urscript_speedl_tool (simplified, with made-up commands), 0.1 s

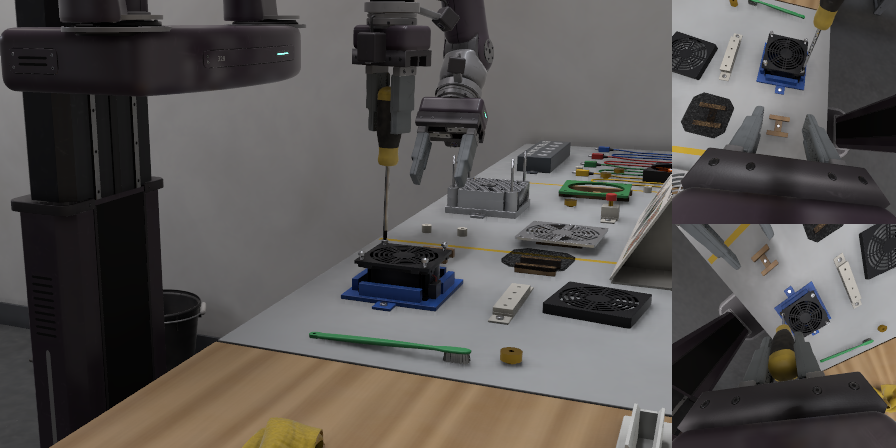R 69 133 1127, -1 100 0, 67 0 -74, 30. L 148 221 1239, -26 74 -62, -92 1 40, 55. Base. Camera 1163, 0 23 97, 100 0 0

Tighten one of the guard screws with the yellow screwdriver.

right: speedl(in_tool([0.003, -0.001, -0.020, 0.01, 0.00, 0.12]), a=5)
right: rq_move(255)
left: speedl(in_tool([0.000, 0.000, 0.000, 0.00, 0.00, 0.00]), a=5)
left: rq_move(105)
set_base([0.000, 0.000, 0.00])
